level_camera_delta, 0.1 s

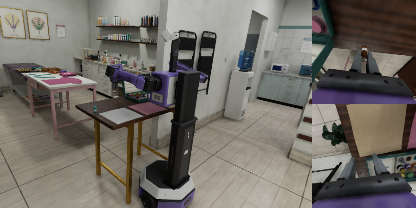R 189 397 1973, 0 100 0, -68 0 -73, 50. L -371 451 1800, -17 96 20, -75 0 -67, 18. Base. Camera 579, 2 31 95, 100 -7 0

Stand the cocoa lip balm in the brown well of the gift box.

R500500500 L559494489500500500496 B500500500
